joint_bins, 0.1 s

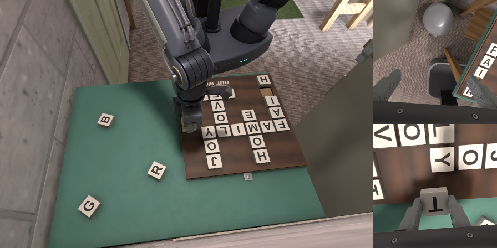R joints 22 19 17 106 -31 58 -65, 422 -303 77, -1 0 -100, 97 -25 0, 41. L joints -17 25 -7 73 -17 87 13, 501 200 245, 0 0 -100, 0 -100 0, 110. Torso joints 482. Base. Camera 697 -434 615, -44 20 -88, 38 92 1

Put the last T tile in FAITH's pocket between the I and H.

120 131 135 132 126 129 120 76 128 128 128 128 128 128 128 255 128 128 128 128
